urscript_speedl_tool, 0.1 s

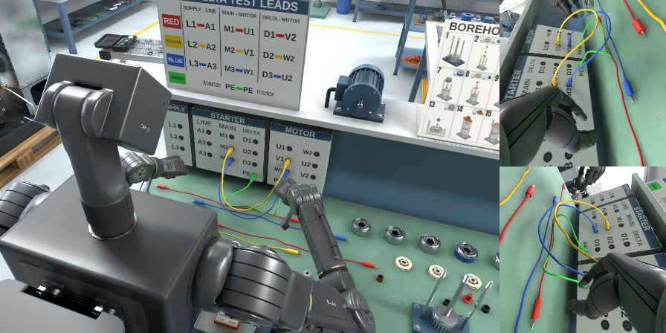R 130 786 859, 30 84 46, -65 -17 74, 12, tips 13 22 105, 12 56 105, 5 37 62, -8 34 56, -18 33 50. L -212 787 976, 0 75 66, -97 16 -18, 12, tips 12 -22 104, 13 -57 105, 5 -36 62, -8 -34 55, -18 -32 50. Base. Camera 889, 1 61 79, 100 -2 0

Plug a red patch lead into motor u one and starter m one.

speedl(in_tool([0.017, -0.027, 0.037, 0.32, -0.01, 0.66]), a=5) # right
rq_move(218) # right
set_thumb([0.000, 0.000, 0.000]) # right
set_index([0.000, 0.000, 0.000]) # right
set_middle([0.000, 0.000, 0.000]) # right
set_ring([0.000, 0.000, 0.000]) # right
set_little([0.000, 0.000, 0.000]) # right
speedl(in_tool([-0.004, 0.068, 0.049, -0.38, -0.08, -0.50]), a=5) # left
rq_move(217) # left
set_thumb([0.000, 0.000, 0.000]) # left
set_index([0.000, 0.000, 0.000]) # left
set_middle([0.000, 0.000, 0.000]) # left
set_ring([0.000, 0.000, 0.000]) # left
set_little([0.000, 0.000, 0.000]) # left
set_base([0.000, 0.000, 0.00])
